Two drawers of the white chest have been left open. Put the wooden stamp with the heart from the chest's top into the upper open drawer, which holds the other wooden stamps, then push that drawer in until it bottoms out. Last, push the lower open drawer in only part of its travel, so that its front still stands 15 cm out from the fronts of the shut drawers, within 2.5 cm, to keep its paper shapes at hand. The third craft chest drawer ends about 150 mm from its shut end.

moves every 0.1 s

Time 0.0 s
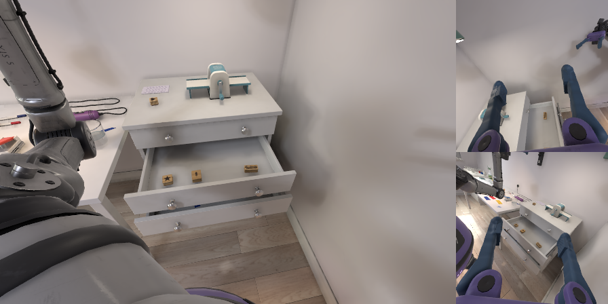C543 R575534299423515561563504578100e617589215 L469497349596509527526510404100e405571336

L500500500500500500475
L497505507499498500500
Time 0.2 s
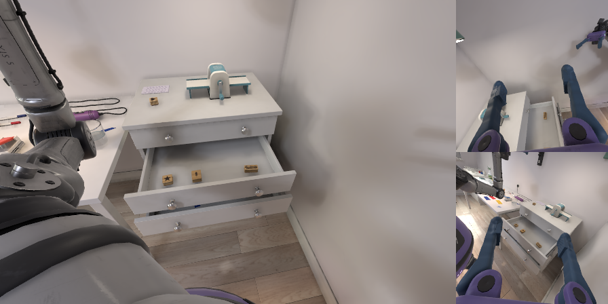C543 R575534299423515561563504578100e617589215 L469497350596509527526510404097e405571336

L491513517497494501500
L486522528494490502500
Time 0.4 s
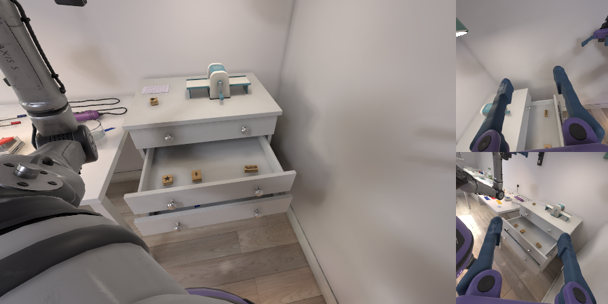C543 R575534299422515561563504578100e617589215 L466500354594511532532507405075e405573335

L482528535492486503500
L480529537491484504500
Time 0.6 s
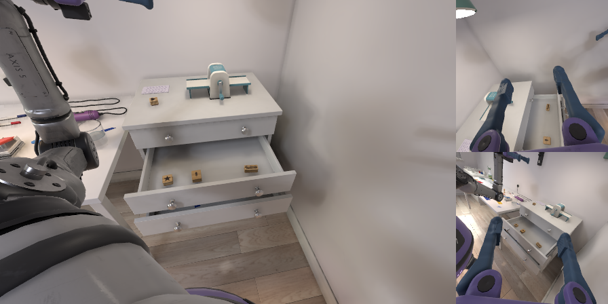C543 R575534299422515561563504578100e617589215 L462507363590516541542502409075e405577333

L480528536491483504500
L481528535491483504500
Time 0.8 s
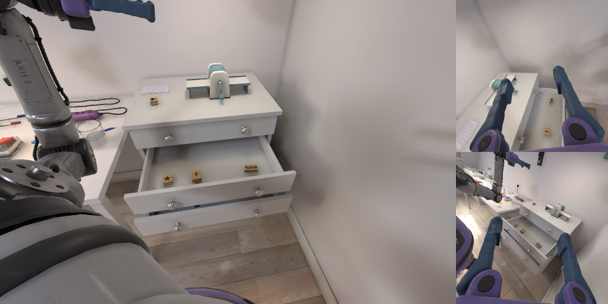C543 R575534299422515561563504578100e617589215 L458513370583521551553497415075e404580331

L482527533491483504500
L483526532491483504500
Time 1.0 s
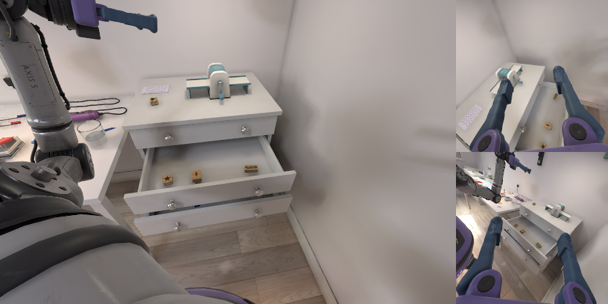C543 R575534299423515561563504578100e617589215 L454519378576527559563493423075e403581329

L483525531491483503500
L483525530491483503500
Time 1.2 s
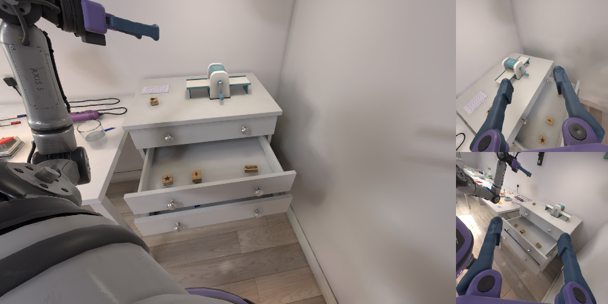C543 R575534299423515561563504578100e617589215 L450525385567533566572489432075e401582327

L483525529491484504500
L483524529491484504500
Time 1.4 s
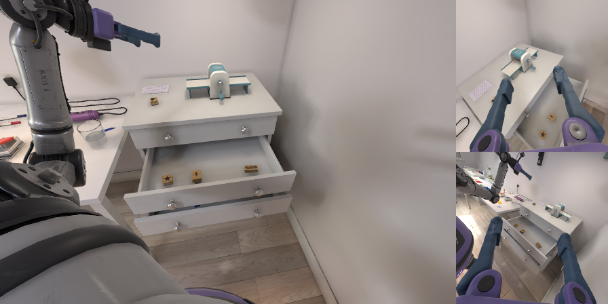C543 R575534299423515561563504578100e617589215 L447530391558540571580487442075e400582326

L483524529491483504500e495497498
L484524528491483504500
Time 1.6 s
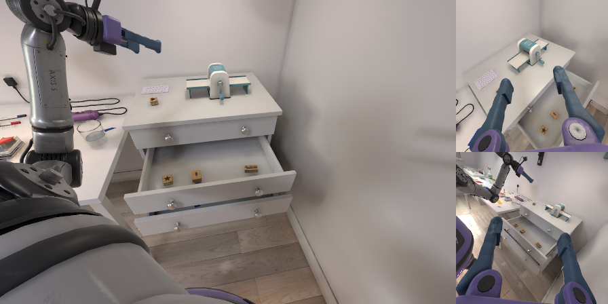C543 R575534299423515561563504578100e617589215 L443536398547547575587486454075e399582325

L484524528491483503500
L483524527491484503500
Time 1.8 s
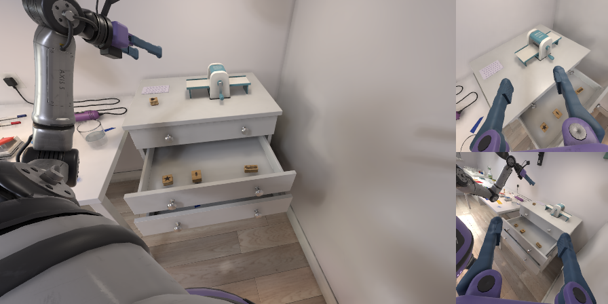C543 R575534299423515561563504578100e617589215 L439541404537553577593485466075e397580325

L483525527491484504500
L483526528491483504500
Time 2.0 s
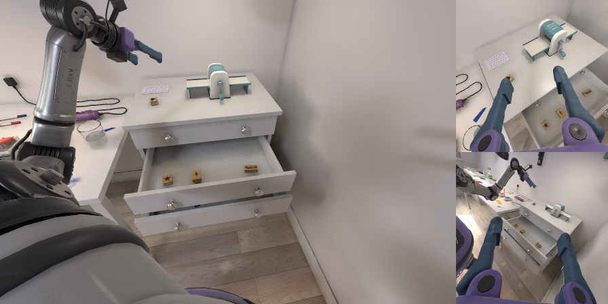C543 R575534299423515561563504578100e617589215 L436547410525559576597486479075e396578326

L483525528492483503500
L483525529492484503500
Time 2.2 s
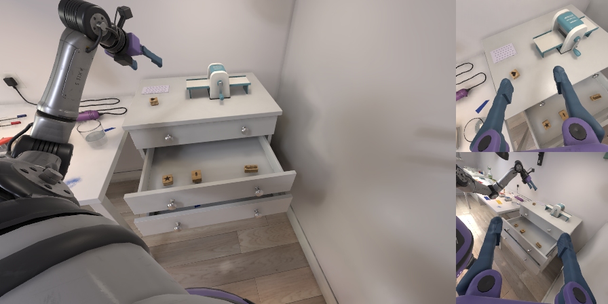C543 R575534299423515561563504578100e617589215 L432552416514565575599488492075e395574327

L482526529491484503500e502485510
L482528529491484503500e507487513
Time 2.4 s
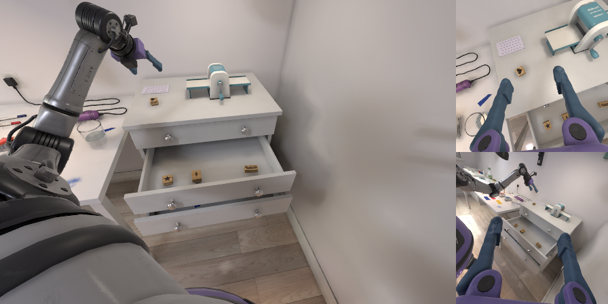C543 R575534299423515562563504578100e617589215 L428558423504570571599490505075e395571329

L482530530492484504500e512491515
L482534530492484504500
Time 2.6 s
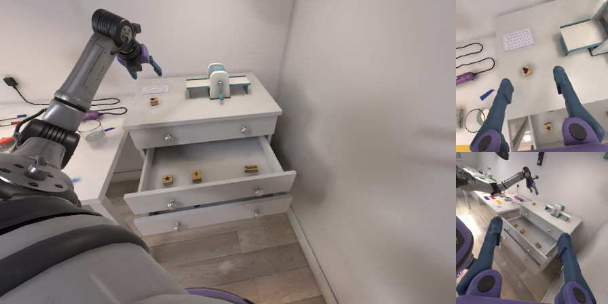C543 R575534299423515562563504578100e617589215 L424565429493575566598494518075e397569332

L484539530491484503500
L487540526493487502500e518497514
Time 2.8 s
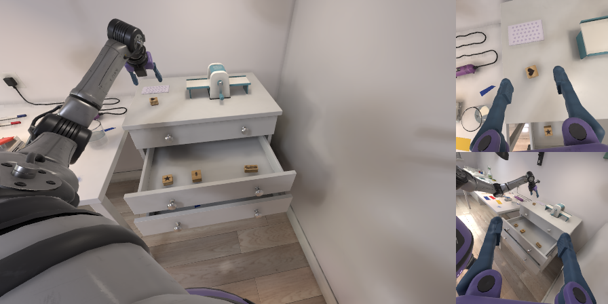C543 R575534299423515562563504578100e617589215 L420574436484579559596498529075e403568336

L490540522496491502500e511497509
L492534516498495501500e505497504
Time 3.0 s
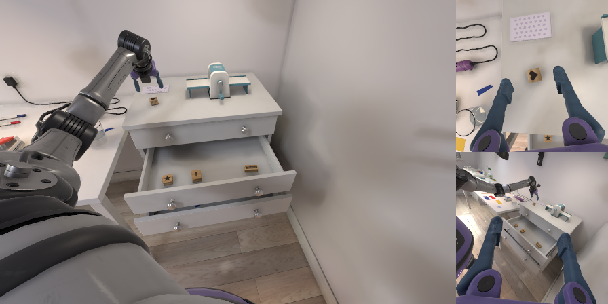C543 R575534299423515562563504578100e617589215 L418583440479580556594500535075e405567338

L496525511e502499501
L499514506
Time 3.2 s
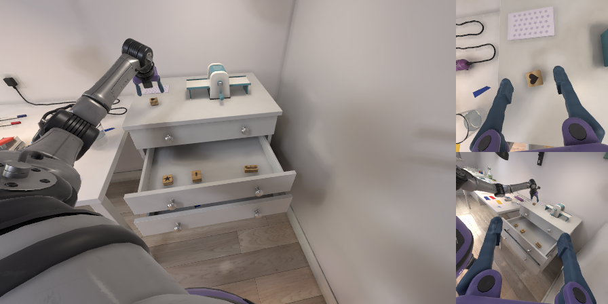C543 R575534299423515561563504578100e617589215 L417588442479580555593500536075e406567338

hold
hold
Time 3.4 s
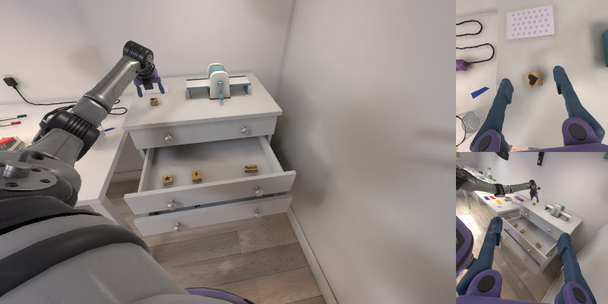C543 R575534299423515561563504578100e617589215 L417588442479580556594500535075e406567338

hold
L500501501
L499509502
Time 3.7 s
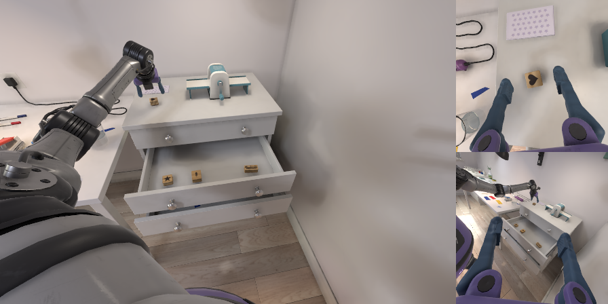C543 R575534299423515561563504578100e617589215 L417588443479580556594500535075e406567338

L498516504
L497520505
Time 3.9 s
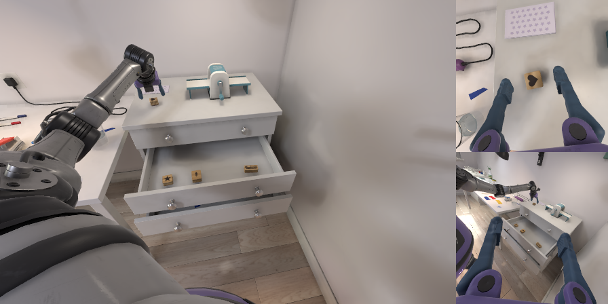C543 R575534299422515561563504578100e617589215 L417592443479580556594500535075e406568338

L497519505
L497515503
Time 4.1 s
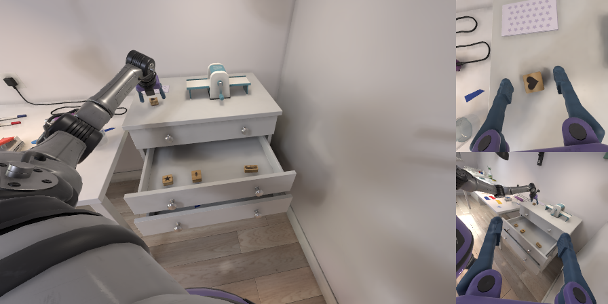C543 R575534299423515561563504578100e617589215 L416596444479580556594500535075e407569338

L498511502
L499506501
